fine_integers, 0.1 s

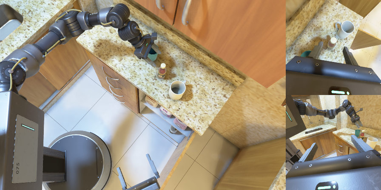R 492 -82 1078, -30 95 -8, 95 30 10, 110. L 645 410 971, 57 -30 -76, -46 -89 0, 65. Camera 522 -122 1999, 4 32 -95, 99 -11 0
49231,-8204,107762,-9706,-14680,-10240,11000,64472,40959,97121,27207,-6671,9997,6516

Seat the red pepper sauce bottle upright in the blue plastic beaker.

49217,-8191,107724,-9708,-14677,-10239,11000,64650,40834,96855,27212,-6669,10002,6516
